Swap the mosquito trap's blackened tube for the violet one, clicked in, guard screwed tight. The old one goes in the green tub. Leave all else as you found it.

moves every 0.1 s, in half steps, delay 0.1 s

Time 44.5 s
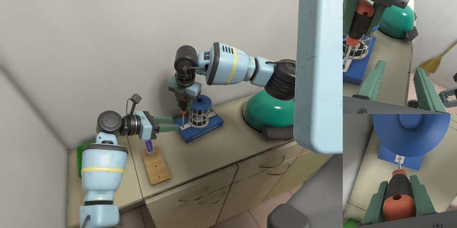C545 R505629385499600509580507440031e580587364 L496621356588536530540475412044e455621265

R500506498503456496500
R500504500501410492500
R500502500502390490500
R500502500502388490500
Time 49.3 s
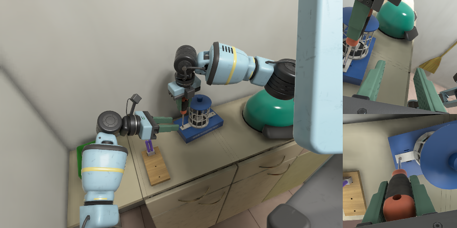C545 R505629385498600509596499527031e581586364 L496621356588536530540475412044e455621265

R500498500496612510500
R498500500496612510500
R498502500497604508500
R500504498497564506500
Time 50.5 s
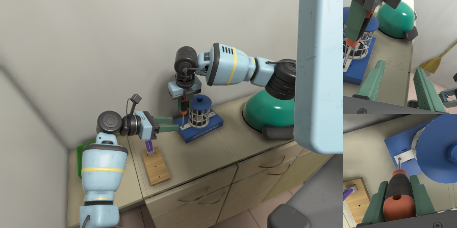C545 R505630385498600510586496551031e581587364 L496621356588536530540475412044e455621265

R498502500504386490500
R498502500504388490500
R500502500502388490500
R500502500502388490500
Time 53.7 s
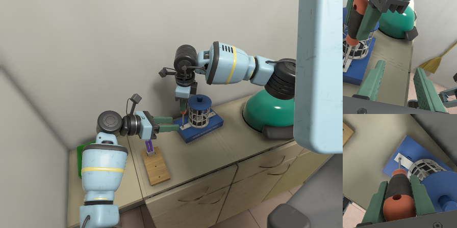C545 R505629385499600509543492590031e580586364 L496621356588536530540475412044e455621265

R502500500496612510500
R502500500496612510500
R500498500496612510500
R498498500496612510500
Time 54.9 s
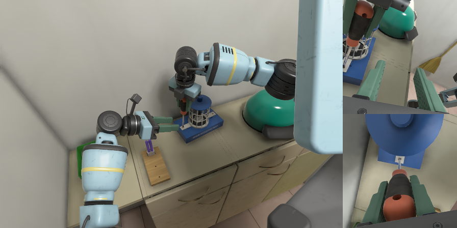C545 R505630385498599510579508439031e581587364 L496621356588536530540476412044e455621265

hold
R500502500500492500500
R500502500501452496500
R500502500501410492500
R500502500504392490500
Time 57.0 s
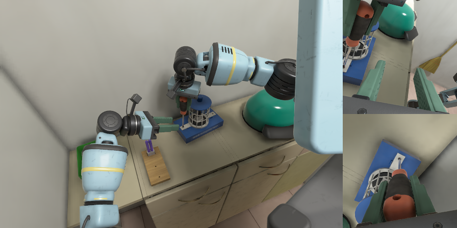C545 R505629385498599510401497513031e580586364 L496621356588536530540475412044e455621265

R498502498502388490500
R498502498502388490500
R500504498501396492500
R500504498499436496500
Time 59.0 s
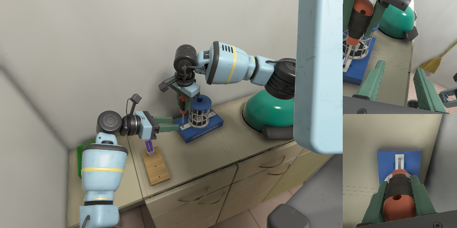C545 R505628385498600509450491586031e580586364 L496621356588536530540475412044e455621265

R502500500496612510500
R502500500496612510500
R500498500496612510500
R500498498496612510500
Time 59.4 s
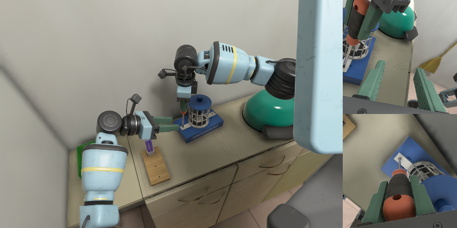C545 R505629385498600509533492594031e580586364 L496621356588536530540475412044e455621265

R500498498496612510500
R500500500496612510500
R500500500497612508500
R500500500497612508500
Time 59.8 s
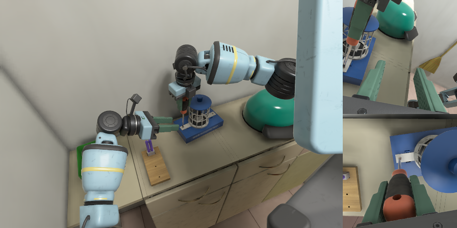C545 R505629385498600509593498537031e580586364 L496621356588536530540475412044e455621265

R498498498496610510500
R500498500496612510500
R500500500496604510500
R500504500499566506500
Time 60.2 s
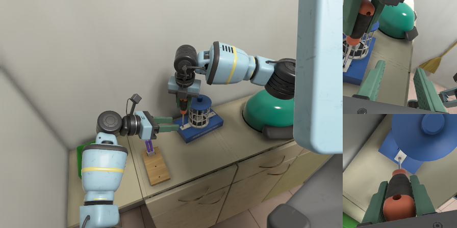C545 R505628385498600509593505464031e580586364 L496621356588536530540475412044e455621265

R500508500500516500500
R500506500501456496500
R500502500503410492500
R500502500504392490500
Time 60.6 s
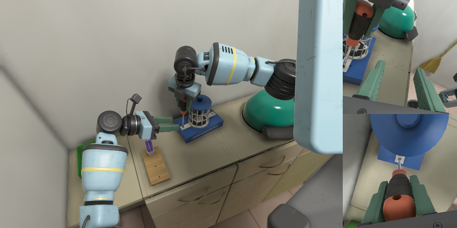C545 R505629385498600510592505460031e580586364 L496621356588536530540476412044e455621265

R500502500504388490500
R500502500504388490500
R500502500502388490500
R500502500502388490500
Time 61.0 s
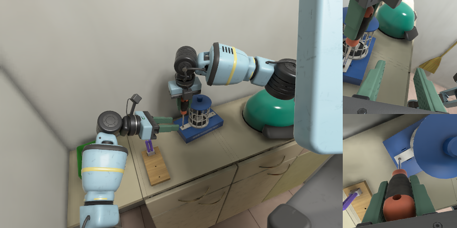C545 R505629385498599510590497543031e580586364 L496621356588536530540475412044e455621265

R500502500504388490500
R500502500504386490500
R500502500502388490500
R500502500502388490500
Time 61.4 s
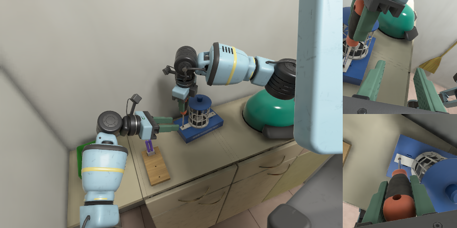C545 R505629385498599510527491596031e580586364 L496621356588536530540475412044e455621265

R498502500502388490500
R498502500502388490500
R498502498504386490500
R498502498502386490500
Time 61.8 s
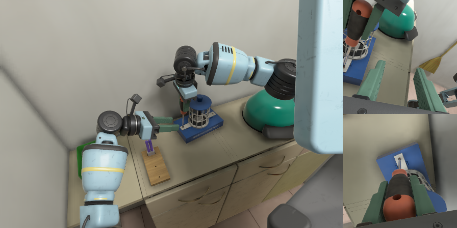C545 R505629385499600510455491589031e580586364 L496621356588536530540475412044e455621265

R498502498502388490500
R498502498501388492500
R498502498501388492500
R498502498502388490500
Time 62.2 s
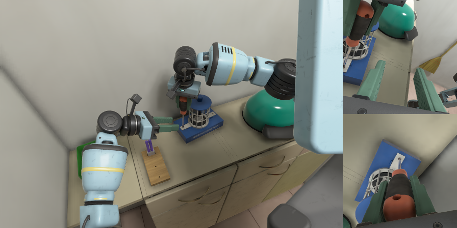C545 R505629385499599510401497513031e580586364 L496621356588536530540475412044e455621265

R498502498502388490500
R498502498502388490500
R500502498501396492500
R500504498499434496500
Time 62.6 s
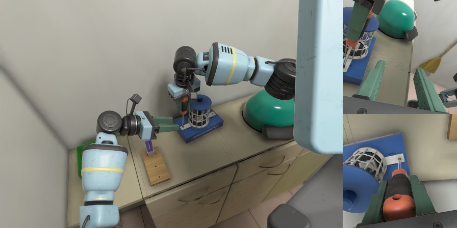C545 R504629385499599511424506435031e580586364 L496621356588536530540475412044e455621265

hold
R498504498498496500500
hold
R498502498498502500500
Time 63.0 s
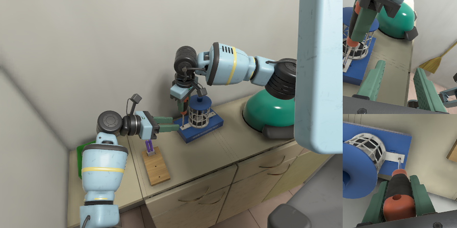C545 R505629385498599511439507421031e580586364 L496621356588536530540476412044e455621265

R500498500498506502500
R502494500498518502500
R502492500495550505500
R500494500497582508500
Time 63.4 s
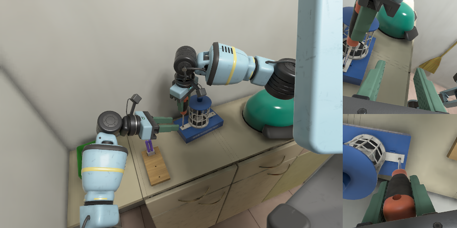C545 R505629385499599510434507425031e580586364 L496621356588536530540475412044e455621265

R500498500497602508500
R500500500496610510500
R500500502496612510500
R500500502496612510500
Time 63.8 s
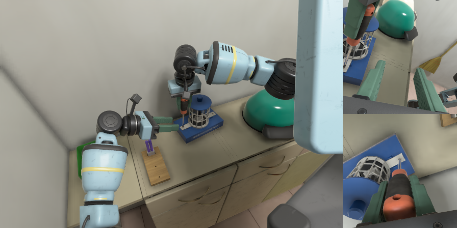C545 R505628385498600509400499498031e580586364 L496621356588536530540476412044e455621265

R500498498496612510500
R500498500496612510500
R502498500496610510500
R500500500496612510500
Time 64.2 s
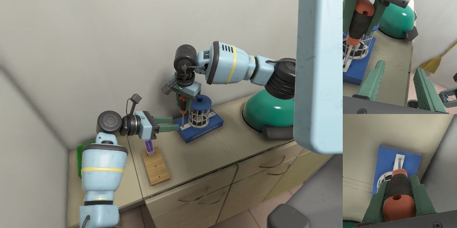C545 R505628385498600509433492574031e580586364 L496621356588536530540476412044e455621265

R500500500496612510500
R500500500496612510500
R500498500497612508500
R500498498497612508500
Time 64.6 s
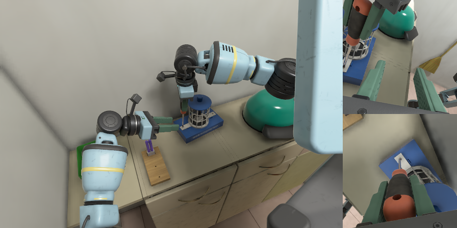C545 R505628385498600509512491599031e580586364 L496621356588536530540475412044e455621265

R500500498496612510500
R502500500496612510500
R502500500496612510500
R500498500496612510500
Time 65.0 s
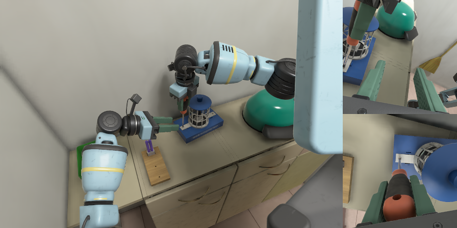C545 R505628385498600509583496556031e581586364 L496621356588536530540475412044e455621265

R498498500496610510500
R498500498497612508500
R500500498497612508500
R500500500497604508500
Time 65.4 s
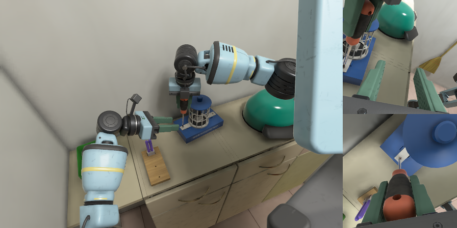C545 R505628385499600509597504474031e580586364 L496621356588536530540475412044e455621265

R500504500499564506500
R500508500500516502500
R502506500501456496500
R500502500501410492500
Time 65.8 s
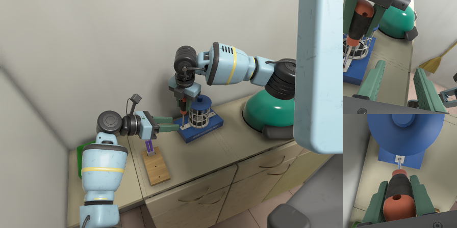C545 R505629385498600510580507441031e580586364 L496621356588536530540475412044e455621265

R500502500504392490500
R500502500504388490500
R500502500504388490500
R500502500502386490500
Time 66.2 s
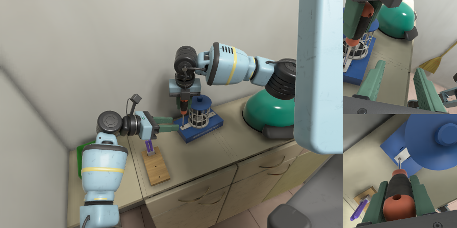C545 R505629385498599510597499522031e581586364 L496621356588536530540475412044e455621265

R500502500502388490500
R500502500504388490500
R500502500504388490500
R500502500502388490500
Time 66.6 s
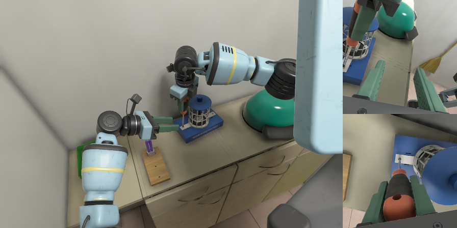C545 R505629385499599510547492588031e581586364 L496621356588536530540475412044e455621265

R500502500502388490500
R498504500502388490500
R498504498502388490500
R498504498504388490500
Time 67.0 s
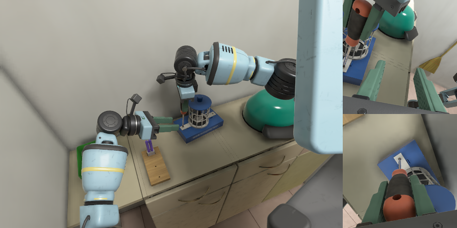C545 R505629386499600510464490593031e580586364 L496621356588536530540476412044e455621265

R498504498502388490500
R498502500502388490500
R498504498502388490500
R498504498502386490500
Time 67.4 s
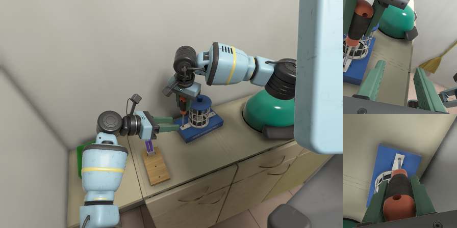C545 R505629385499599510406495534031e580586364 L496621356588536530540475412044e455621265

R498504498501388492500
R498504498501388492500
R498504498502388490500
R498504498502394490500
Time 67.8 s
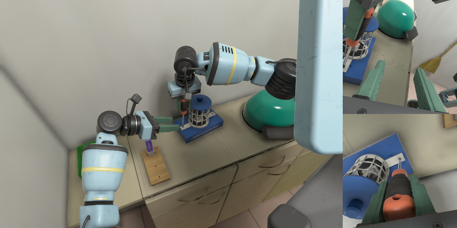C545 R505629385498599511413504451031e580586364 L496621356588536530540475412044e455621265

R498504498499436494500
R500504500498478500500
hold
hold
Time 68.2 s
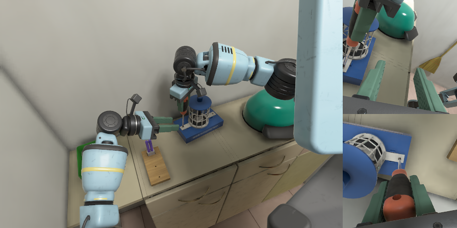C545 R505629385498599510439507421031e580586364 L496621356588536530540475412044e455621265

R498498498498506500500
R500494500498518502500
R500492500497550506500
R502494500497584508500
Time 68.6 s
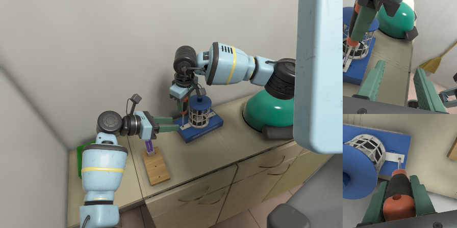C545 R505629385498600510431506428031e580585364 L496621356588536530540475412044e455621265

R502498500497602508500
R500500500496608510500
R498500500496610510500
R500500500496612510500
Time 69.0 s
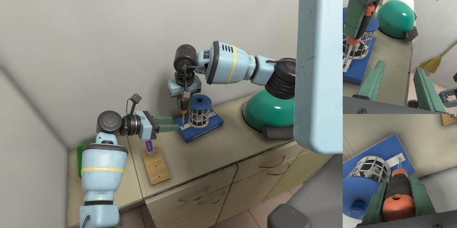C545 R505628385498600510400499498031e580585364 L496621356588536530540476412044e455621265

R500500500496612510500
R502498500496612510500
R500498500496612510500
R500500500496612510500
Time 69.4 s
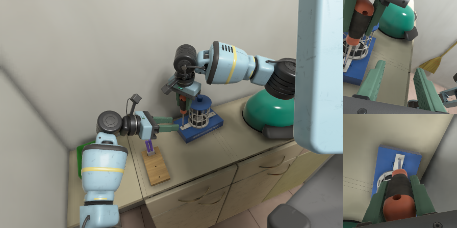C545 R505628385499600509425493566031e580585364 L496621356588536530540476412044e455621265

R500500500496612510500
R502500500496612510500
R500498500496612510500
R500498500496612510500
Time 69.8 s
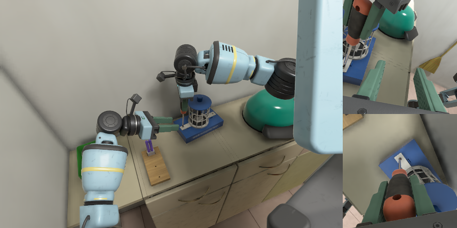C545 R505628385498600509512491599031e580586364 L496621356588536530540475412044e455621265

R500500498496612510500
R500500498497612508500
R500500500497612508500
R500498500496612510500
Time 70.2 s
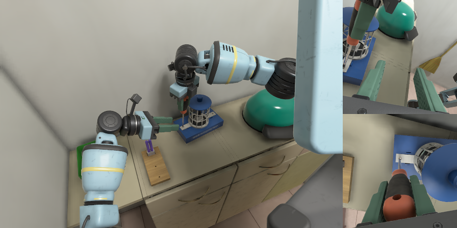C545 R505628385499600509583496556031e580586364 L496621356588536530540475412044e455621265

R500498500496612510500
R500500500496612510500
R500500498496612510500
R500500498497604508500
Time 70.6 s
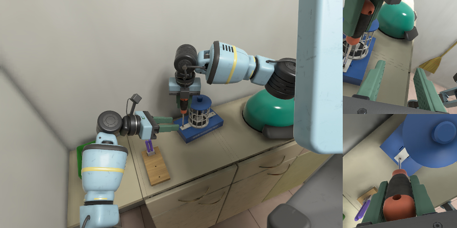C545 R505628385498600509597504474031e581586364 L496621356588536530540475412044e455621265

R500504500497564504500
R500508500500516502500
R500506500503456496500
R500504500501410492500
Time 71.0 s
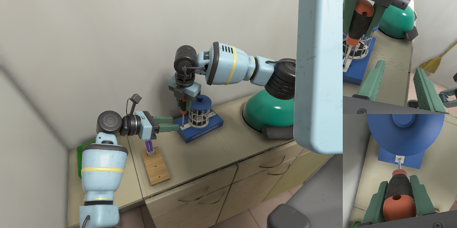C545 R505629385498599510583507445031e581586364 L496621356588536530540476412044e455621265

R500502500502392490500
R500502500504388490500
R500504500504388490500
R500504500502388490500
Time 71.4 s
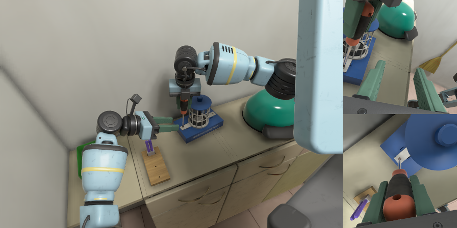C545 R505629385498599510598499522031e581586364 L496621356588536530540475412044e455621265

R500502500504386490500
R500502500504386490500
R500502500502386490500
R500502500502388490500
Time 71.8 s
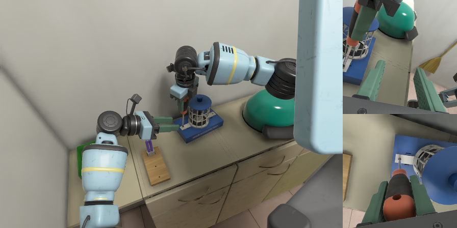C545 R505629385498599510547492588031e581586364 L496621356588536530540475412044e455621265

R500504500504388490500
R500502500504388490500
R498502500502388490500
R498502500502388490500
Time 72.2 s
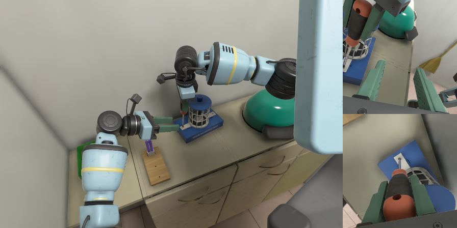C545 R505629385498599510474490596031e581586364 L496621356588536530540476412044e455621265

R498502498502388490500
R498502498502388490500
R498502498502388490500
R498502498502388490500
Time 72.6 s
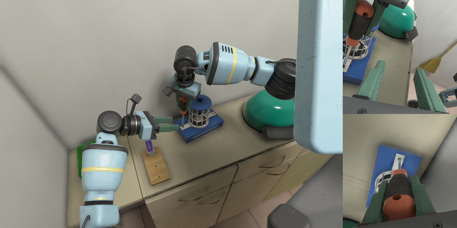C545 R505629385499599510406495533031e580586364 L496621356588536530540475412044e455621265

R498502498501388492500
R500502498501390492500
R500502498502388490500
R498502498502394490500
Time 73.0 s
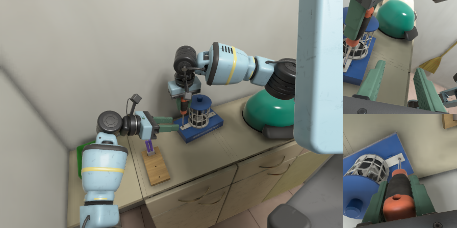C545 R505629385498599510413503451031e580586364 L496621356588536530540475412044e455621265

R498502498501436494500
R500502498498478498500
hold
hold
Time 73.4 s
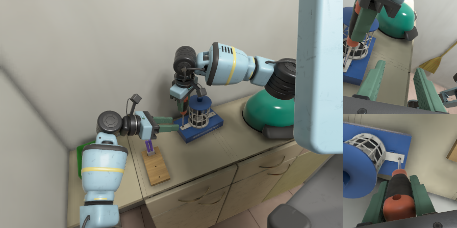C545 R504629385499599510439507421031e580586364 L496621356588536530540475412044e455621265

R500498498498504502500
R500494498498508502500
R505484497498518502500
R512476490498530502500
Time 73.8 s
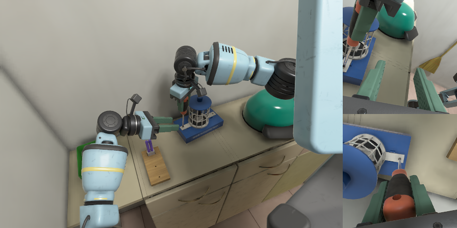C545 R505628385498599510435507424031e581585364 L496621356588536530540475412044e455621265

R528474476497550504500
R544476465497570506500
R557478461497580508500
R562480460497586508500
